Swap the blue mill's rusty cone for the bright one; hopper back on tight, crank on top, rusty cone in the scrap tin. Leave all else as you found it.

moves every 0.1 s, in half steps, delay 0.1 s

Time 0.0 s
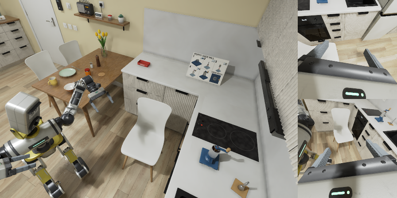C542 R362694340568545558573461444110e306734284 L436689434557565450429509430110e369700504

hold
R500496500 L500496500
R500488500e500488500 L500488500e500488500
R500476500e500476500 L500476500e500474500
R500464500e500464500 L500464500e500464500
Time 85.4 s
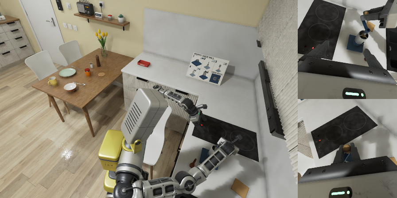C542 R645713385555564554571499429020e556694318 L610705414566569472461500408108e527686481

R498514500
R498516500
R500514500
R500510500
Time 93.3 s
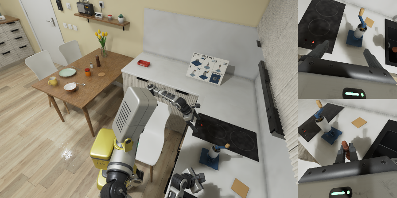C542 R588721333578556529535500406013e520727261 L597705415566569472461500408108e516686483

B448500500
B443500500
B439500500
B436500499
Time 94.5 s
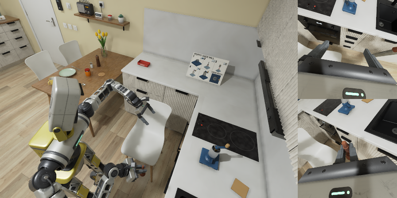C542 R504721344578556529535500406013e438727272 L513705426566569472461500408108e434686494

B440500500
B445500499
B450500499
B456500500
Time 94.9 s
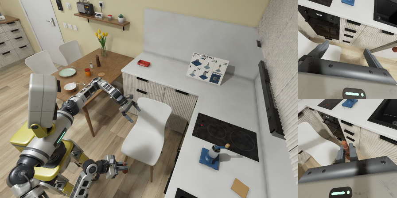C542 R479721347578556529535500406013e411727276 L487705430566569471461500408108e408686497

B463500500
B470500500
B477500500
B484500500
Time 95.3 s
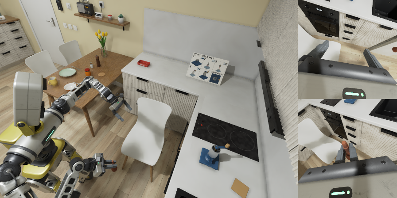C542 R463721350578556529535500406013e394727278 L472705432566569471461500408108e391686500

B491500500
B495500503
B491500513
B482500526
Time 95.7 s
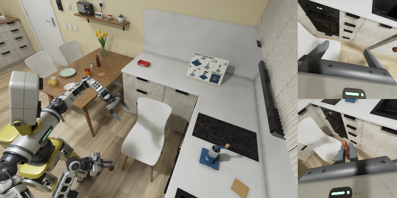C542 R460721351578556529535500406013e390727279 L468705433566569472461500408108e386686500

B471499539
R496496502 L494498504 B462498550
R496498502 L496498502 B455498560
B451497567
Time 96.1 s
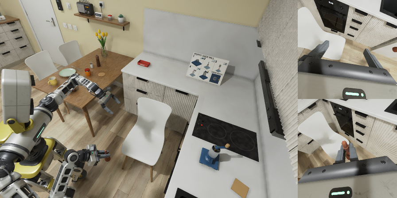C542 R449721368573556539547500412013e389727286 L446705451569569481474500404108e360686506

R498498502 B448497571
L498498500 B446496573
B446496573
B449496570
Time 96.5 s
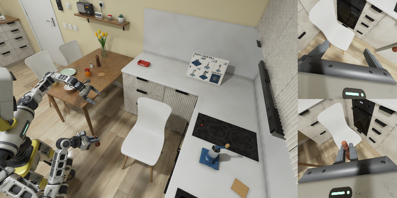C542 R425721394563556554565500424013e385727301 L404705474572569496495500400108e310686509

B454497564
B460498556
B467499546
R502500498 B476499534
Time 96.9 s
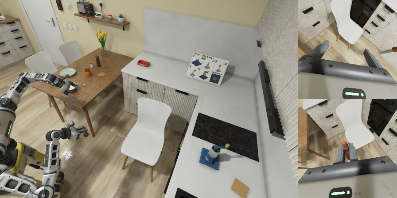C542 R401721411552556565578500438013e378727312 L365705486572569510514500401108e263686501

R502500498 L504502498 B485499520
L506502498 B495500508
R504500498 L506502500
L504502502
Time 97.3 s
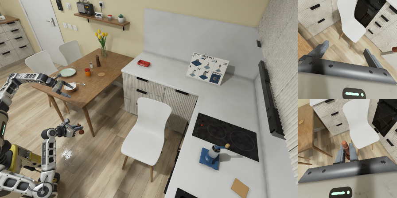C542 R394721414548556568582500442013e376727316 L354705487571569514519500402108e248686497

hold
R498498498
hold
hold
B501500501
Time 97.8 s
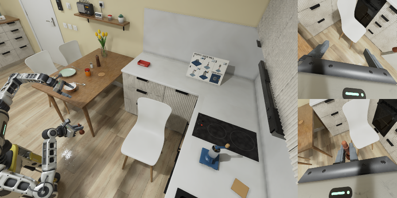C542 R394721414548556568582500442013e376727316 L355705487571569514519500402108e249686497

B506500509
B514500523
B524501539
R500500504 L500502504 B532502551
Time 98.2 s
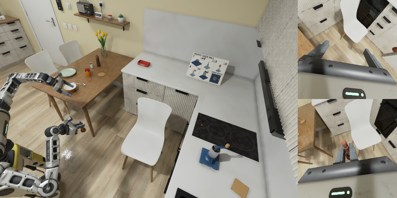C542 R395721421545556570584500446013e380727320 L353705492570569517524500403108e247686497

B539502561
L498502502 B543502567
R500500502 B544503570
B543503569
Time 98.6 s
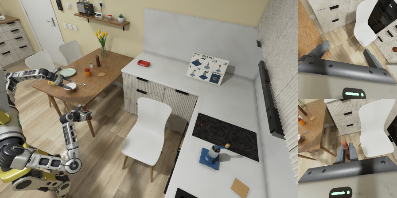C542 R398721453531556577593500463013e401727348 L343705514566569530542500409108e238686498

B540503565
B535502557
B528501546
L500498498 B520501533
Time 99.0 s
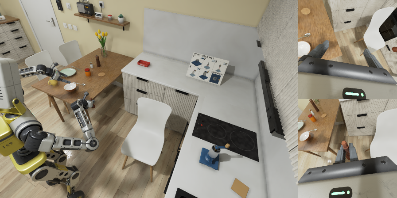C542 R394721484516556581598500481013e417727383 L328705533559569542558500419108e228686498

R500496496 B510500517
R500496496 L500498498 B504500505
R501496494 L502498496 B506500499
B513500499
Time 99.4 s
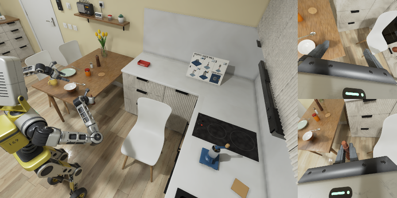C542 R393721490512556582599500486013e421727395 L324705537557569545562500421108e225686497

L502502504 B521500500
B528500501
B534500501
B540500501
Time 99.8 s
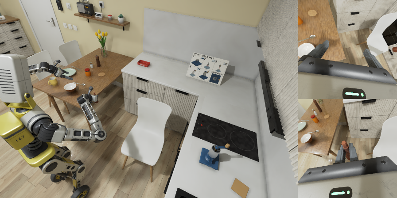C542 R399721498512556582599500486013e426727401 L331705545557569545562500421108e230686504

B546500501
B551500501
B556500500
R500500500 B560500500
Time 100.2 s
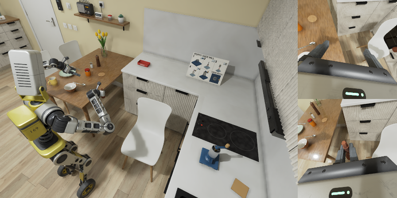C542 R411721515512556582599500486013e438727417 L343705562557569545562500422108e242686520

B563500501
B566500501
B569500501
B570500501
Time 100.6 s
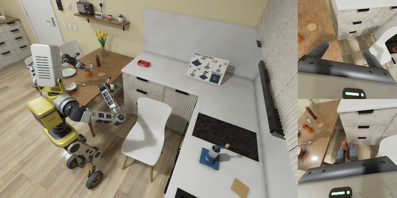C542 R427721538512556582599500486013e454727440 L359705585557569545562500422108e258686542

B571500501
B571500501
B571500501
B570500501
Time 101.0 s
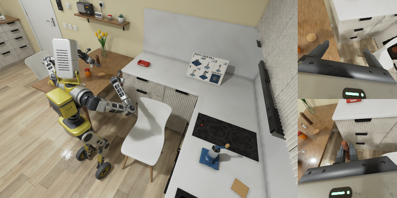C542 R446721564511556582599500486013e473727465 L377705611556569545562500422108e276686567

B568500501
B565500501
B562500500
B558500500
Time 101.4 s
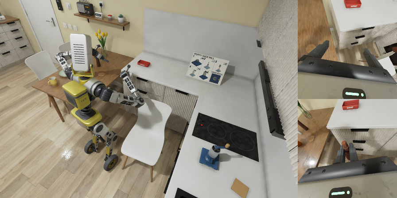C542 R463721588511556582599500487013e491727490 L394705635556569545563500422108e294686591

B554500501
B549500501
B543500501
B537500500
